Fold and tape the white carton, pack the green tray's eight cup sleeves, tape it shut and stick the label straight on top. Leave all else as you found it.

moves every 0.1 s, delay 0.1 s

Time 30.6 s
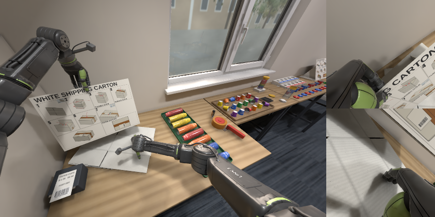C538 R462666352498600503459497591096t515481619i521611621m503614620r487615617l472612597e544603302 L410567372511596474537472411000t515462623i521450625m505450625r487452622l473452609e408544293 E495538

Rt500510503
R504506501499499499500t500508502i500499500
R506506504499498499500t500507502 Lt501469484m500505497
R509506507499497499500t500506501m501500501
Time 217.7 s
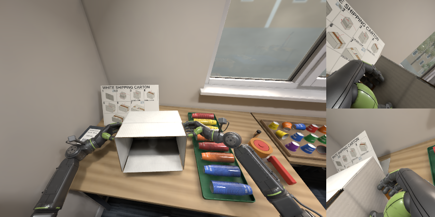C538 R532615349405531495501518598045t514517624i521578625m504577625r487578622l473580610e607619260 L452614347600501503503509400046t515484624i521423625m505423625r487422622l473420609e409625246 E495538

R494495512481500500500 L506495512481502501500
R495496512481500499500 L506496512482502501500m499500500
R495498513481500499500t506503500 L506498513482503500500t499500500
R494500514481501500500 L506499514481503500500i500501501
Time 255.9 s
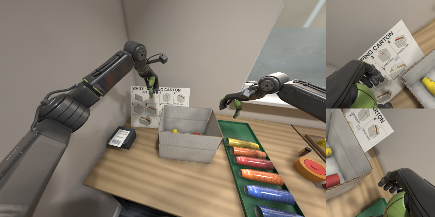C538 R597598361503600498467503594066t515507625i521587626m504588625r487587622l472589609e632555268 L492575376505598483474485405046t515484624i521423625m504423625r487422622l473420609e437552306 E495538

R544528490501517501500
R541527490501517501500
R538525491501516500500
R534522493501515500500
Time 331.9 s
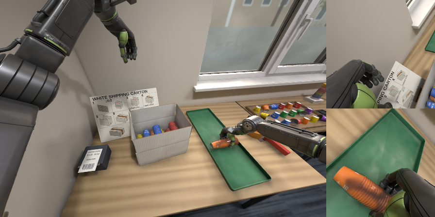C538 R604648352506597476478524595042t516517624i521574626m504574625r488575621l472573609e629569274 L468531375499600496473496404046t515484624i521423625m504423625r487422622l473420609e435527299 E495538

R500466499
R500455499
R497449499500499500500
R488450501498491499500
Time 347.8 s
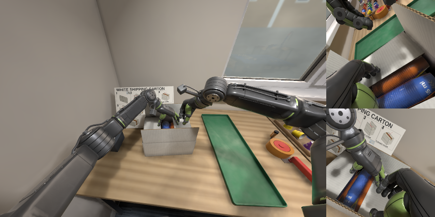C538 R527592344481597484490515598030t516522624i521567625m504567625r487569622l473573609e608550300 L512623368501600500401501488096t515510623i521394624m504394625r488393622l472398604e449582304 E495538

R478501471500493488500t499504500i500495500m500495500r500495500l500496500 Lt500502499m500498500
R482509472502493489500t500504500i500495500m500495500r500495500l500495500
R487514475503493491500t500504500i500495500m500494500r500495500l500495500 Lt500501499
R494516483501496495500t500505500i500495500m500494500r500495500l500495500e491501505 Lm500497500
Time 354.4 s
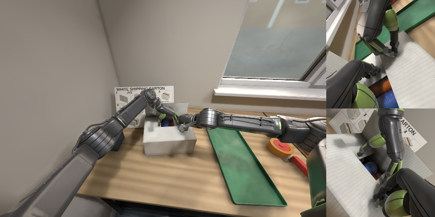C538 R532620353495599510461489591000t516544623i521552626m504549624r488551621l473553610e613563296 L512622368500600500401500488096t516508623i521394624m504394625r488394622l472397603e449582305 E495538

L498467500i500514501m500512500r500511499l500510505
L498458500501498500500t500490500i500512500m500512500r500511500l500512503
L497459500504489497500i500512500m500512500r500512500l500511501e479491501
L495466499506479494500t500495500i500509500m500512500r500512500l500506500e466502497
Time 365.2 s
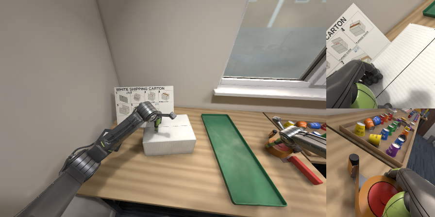C538 R677648345500597524600500501096t516488622i521607622m504606623r488609621l473604602e632569267 L497620360501600501485501401054t515484624i521415625m504417625r488414622l472412609e434601294 E495538

Rt501529503i499476507m500488503
R499499500t500528503i499475507m500488503 L499499500500500500500
Ri499471507r500498500
R500500499t499527503i499469507r500494501 Lt500505500
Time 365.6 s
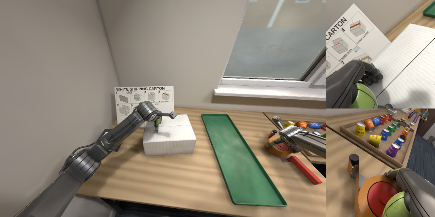C538 R677648346500597525600499501096t516489622i521612622m504605625r488603622l472601604e632569266 L497619360501600501485501401056t515487624i521415625m504417625r488414622l472412609e434601295 E495538

hold
hold
R501502497t498528503i499470507 L498511498499500501500
R502503496499500502500i499472507 L498518497498500501500
L498516497
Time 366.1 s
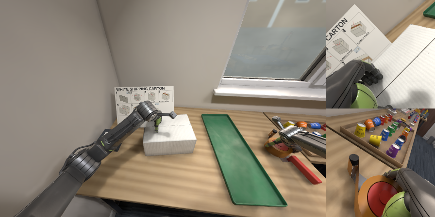C538 R677648346501597525600499501096t516488622i522612622m504605625r487602622l472601604e632569266 L497620360501600501485501401057t515488624i521415625m504417625r488414622l472412609e434601294 E495538

hold
hold
R501499498t497527502r501495501 L498513498
R501494498 L498511498
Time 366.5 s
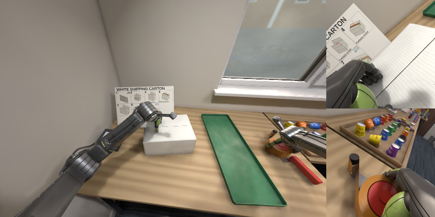C538 R678648346500597524600500502096t517489623i523614621m505607625r487603621l472601604e632569267 L497620360501600501485501401057t515487624i520415625m504416625r488414622l472412609e434601295 E495538

R500483499
R499470500
R499459500t496523501i498464508m501484501r502492502
R499453501499498499500
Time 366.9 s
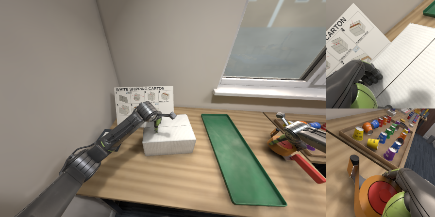C538 R677637345499597524600501501096t517493624i522613621m504609625r487604621l472601604e634566263 L496620360501600501485501401057t515488624i520415625m504417625r488414622l472412609e433601294 E495538

R498457510495487498500t495522501r503492502
R497466521491475497500i497466507
R494472528491470496500
R491474532493468496500i497464507r503493502
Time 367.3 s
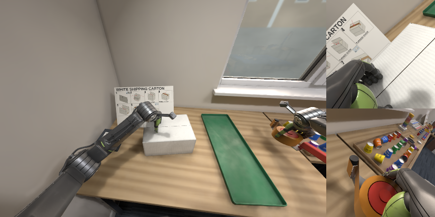C538 R676622352497599513595499532096t516492623i522613621m504608625r487604622l472601604e633563265 L496620360501600501485501401057t515488624i520415625m504417625r488414622l472412609e433601294 E495538

R488476534496468496500t495522501i498466507
R485479535500468495500i498467507
R481482535503468494500
R479485533505469494500e494499516
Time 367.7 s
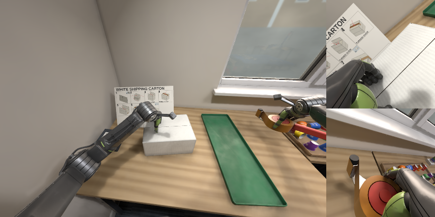C538 R671614366498599510573495568096t515492623i522612621m505609625r487605622l472601604e631563271 L496620360501600501485501401057t515488624i520415625m504417625r488414622l472412609e433601294 E495538

R476488532507469494500e493500512
R473489530510470493500t495521501i497466507
R469492526512471491500
R467495522513472491500
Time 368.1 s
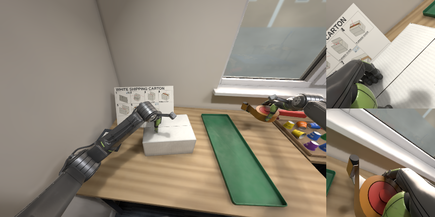C538 R659610382501597524529476593096t515492623i522612621m505608625r487605622l472601604e628565276 L496620360501600501485501401057t515488624i520415625m504417625r488414622l472412609e433601294 E495538

R465498517515472490500
R462499513516473489500
R461500507517474487500t495520501i497465507
R460501503518475486500
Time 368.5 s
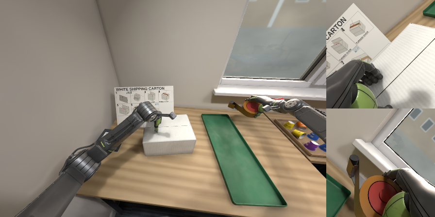C538 R643610389503588547485454588096t515492623i522612621m505608625r487605622l472601604e628572274 L496620360501600501485501401057t515488624i520415625m504417625r488414622l472412609e433601294 E495538

R460501498518477484500
R459501494518478483500
R460501491517478482500
R460501488517479481500i497464507m500485501r503493501
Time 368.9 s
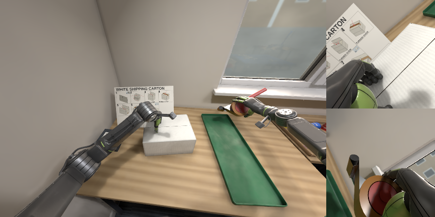C538 R628611389504574567450444566096t515492623i522612621m505608625r487605622l472601604e628580270 L496620360501600501485501401057t515488624i520415625m504417625r488414622l472412609e434601294 E495538

R462499485518480480500e494530486
R463498483517482479500
R464498482516483477500
R465496481515483476500t495519501r503492502
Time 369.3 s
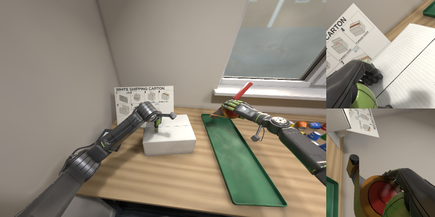C538 R610611383502552585416455529096t515492623i522612621m505608625r488604622l472601604e627592261 L497620360501600501485501401057t515488624i520415625m504417625r488414622l472412609e434601294 E495538

R467496480514485477500
R470494481513486477500e505498488
R473493482511488478500e507491490
R477493483509490480500e507489491
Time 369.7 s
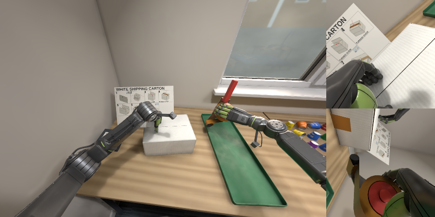C538 R598609376499536593402481506096t516492623i522612621m505608625r488604622l472601604e628593257 L497620360501600501485501401057t515488624i520415625m504417625r488414622l472412609e434601294 E495538

R480493485508491482500e507488493
R483493488507493484500
R486493490505494486500
R489494491504495489500i496463507r504492502
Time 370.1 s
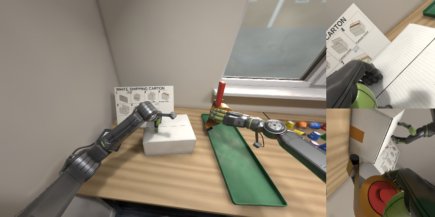C538 R589606369495526596401511492096t516492623i522612621m505608625r488604622l472601604e632586254 L497620360501600501485501401057t515488624i520415625m504417625r488414622l472412609e434601294 E495538

R493495495503497494500
hold
R499498500
hold
hold
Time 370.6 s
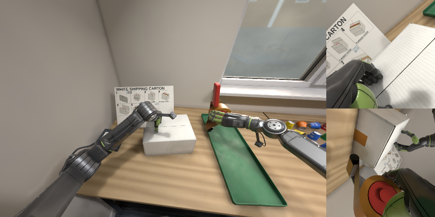C538 R588605368494524597402517490096t516492623i522612621m505608625r488605623l472601604e633584253 L497620360501600501485501401057t515488624i520415625m504417625r488414622l472412609e434601294 E495538

L499511499 B499501500
L500511500 B498503499
Rt495519501i497462507 L501511502498499501500 B496505498
L503511503 B494507498
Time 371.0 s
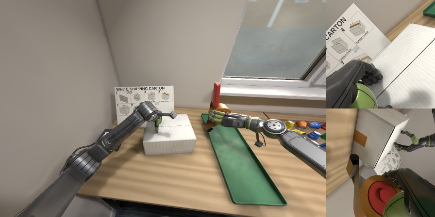C538 R587605368494524597402516490096t516492623i522612621m505608625r488605623l472601604e632584253 L497620361500600501486501401057t515489624i520416625m504418625r488414622l472412609e435601295 E495538

L504511505 B493509498
L505511506 B492510498
L505511507 B491511497
L505511507498499501500 B491511497
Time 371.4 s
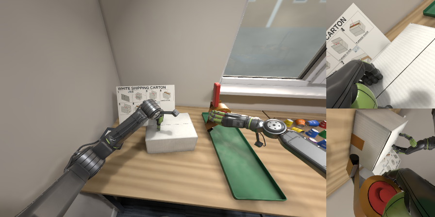C538 R587605368494524597402516490096t516492623i522612621m505608625r488605623l472601604e632584253 L500620365500600501486501401057t515488624i520415625m504417625r488414622l472412609e439599297 E495538

L506511507 B491511497
L506511508 B491511497
L505511507 B491511497
L504511506498499500500 B492510498
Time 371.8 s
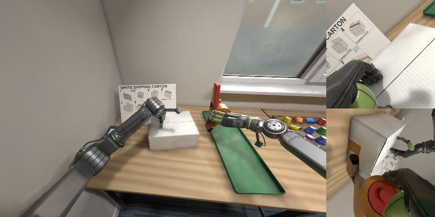C538 R588605368494524597402516490096t516492623i522612621m505608625r488605623l472601604e633584254 L503620368500600501487501401057t515488624i520415625m504417625r488414622l472412609e443598299 E495538

L503511504 B494508498
L502511503 B495506498
L501511502 B496504499
L500511500 B498503500
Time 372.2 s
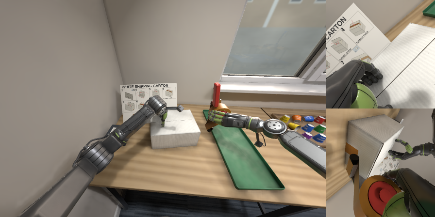C538 R588605368494524597402516490096t516492623i522612621m505608625r488605623l472601604e633584253 L506620371501600501488501401057t515487624i520415625m504416625r488414622l472412609e446596299 E495538

Rt496520501i496461507m500486501r503491501
hold
hold
hold
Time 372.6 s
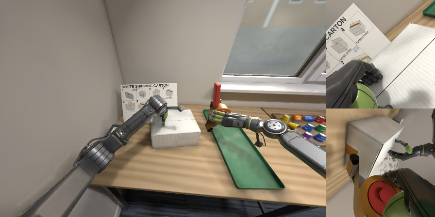C538 R588605368494524597402516490096t517492623i522612621m505608625r488604622l472601604e632584253 L506620372501600501487501401057t515488624i520415625m504417625r488414622l472412609e446596299 E495538

R490503509 L499499499500500500500
R482508519500500501500
R478510523499499502500
R478509521
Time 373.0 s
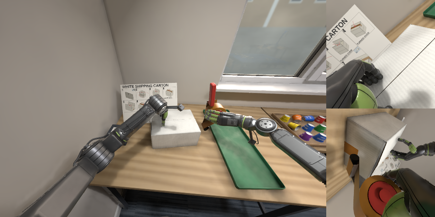C538 R583608374494524597402515490096t517492623i522612621m505608625r488604622l472601604e630588257 L506619371501600501487501401058t515489624i520416625m504417625r488414622l472412609e446595299 E495538

R477505510
R478500500
R480497496
R485497497
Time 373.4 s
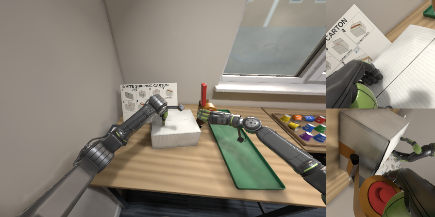C538 R574611378493525597402515489096t517492623i522612621m505608625r488604622l472601604e625593264 L506619371501600501487501401058t515489624i520416625m504417625r488414622l472412609e446595299 E495538

R491498498
hold
hold
hold
R499498497500500505500 L499507499
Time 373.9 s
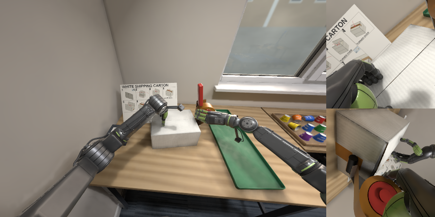C538 R571611378494525597402516489096t515492623i523612622m505608625r489604622l472601604e625593265 L506619371501600501488501401058t515489624i520416625m504417625r488414622l472412609e446595299 E495538

R501497497499500509500e498507496 L499511499
R502493498499500510500
R503488499499500509500 L498508498
R501484499499500508500t500520502r502490502
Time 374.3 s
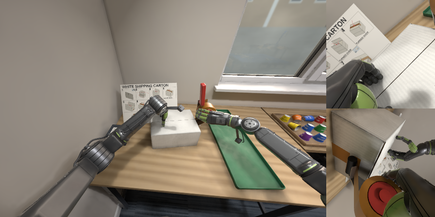C538 R573610377492525596401508490096t513491623i523611622m506608625r489605622l472601604e625594264 L506620372501600501488501401059t514490624i520416625m504417625r488414622l472412609e446596299 E495538

R499480499
R497477499
R495476499501499501500t501521502i495461506
R494476498501500499500
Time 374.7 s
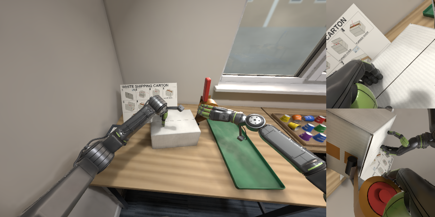C538 R574602378491525596401503490096t514490623i523610622m506607625r489604623l472601604e626591265 L506620372501600501487501401059t514490624i520416625m504417625r488414622l472412609e446596299 E495538

R493476498500500498500e506483504
R492478498500500498500t502521502i495462506
R491483498500500497500i496463506
R491488499501500496500
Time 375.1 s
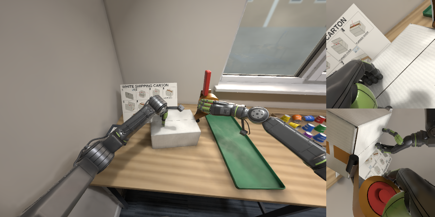C538 R571593377492525596401508490096t520490623i521611622m505607625r489602623l472601604e628584267 L506619372501600501487501401059t515490624i521415625m504417625r488414622l472412609e446596299 E495538

R488493498501499497500t494521501r502494501
R486500498
R484505498500500499500t492521501
R481508497
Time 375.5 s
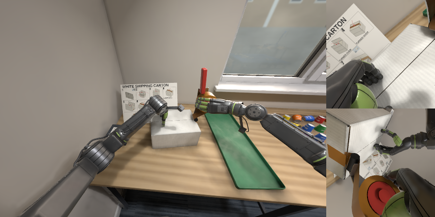C538 R567592377492525597401512489096t521491623i521611622m505607625r489602623l472601604e628584269 L506619372501600501487501401059t515490624i521415625m504417625r488414622l472412609e446596299 E495538

R479508496500500500500t491521501r503493501
R478508495
R477507494
R476506494
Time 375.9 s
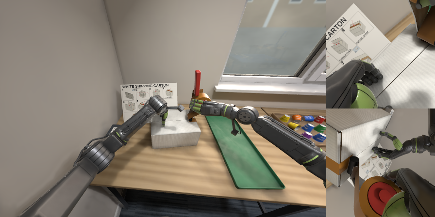C538 R558593376493523597401511490096t516491623i520611622m503607625r488604623l472601604e626586272 L506619372501600501487501401058t515489624i521415625m504417625r488414622l472412609e446596300 E495538

R478506496t494521501i500463506m502488500r503491502
R486506497
R495506499
hold
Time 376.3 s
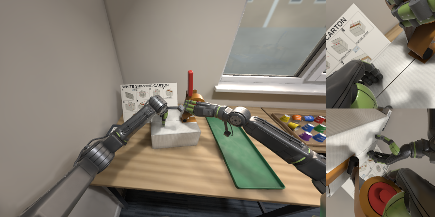C538 R551593375492523597401511490096t515491623i521611622m503608625r488604623l472601604e624588274 L506619372501600501487501401058t515489624i521415625m504417625r488414622l472412609e447596300 E495538

R499506499
L499506499
L498498499t500505501i500496501m500495501r500497500l500497499
L498489496t500511501i500491501m500489501r500491500l500493498
L500484483t500513500i500488500m500487500r500488500l500490496
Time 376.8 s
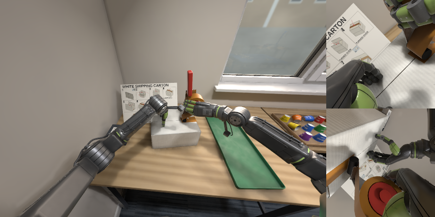C538 R550593374492524597401510489096t515491623i521611622m504608624r488604623l472601604e624588274 L506618371501600500488500401069t515495625i521411626m504411626r488411622l472409608e446595299 E495538

L502485468501500499500t500510499i500491499m500490499r500490500l500492497
L504493460504500498500
L507500459508501497500t500502500m500498500
L511506464514502494500
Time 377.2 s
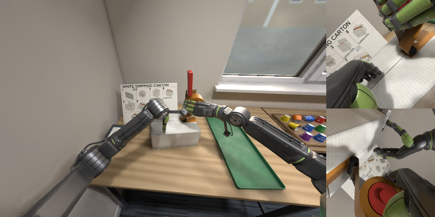C538 R551593374492524597401510489096t515491623i521611622m504608624r488604623l472601604e624588274 L508615356503600508487508401088t515504624i521402625m504402625r488401622l472401605e442602295 E495538

L515511471521502491500e483529475
L520515479528503489500e484532470
R497505498499500497500 L525518486532503487500e490535465
R482503494499500492500 L527519491532503486500e495531466
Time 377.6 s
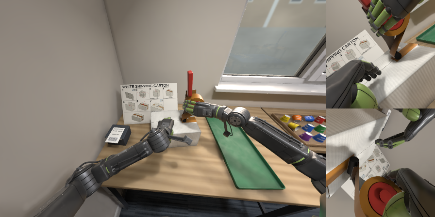C538 R550594374492524597401511489096t515491623i521611622m504608624r488604623l472601604e624588274 L518621348519587545488548413088t515504624i521402625m504401625r488401622l472401605e436616282 E495538

R464501491500500486500 L527519496532503486500e498517479
R452501492500500483500 L523521501528503488500e503508490
R445501493501500481500 L518522503522503491500e510509492
R440502493501500480500 L511518502514502494500
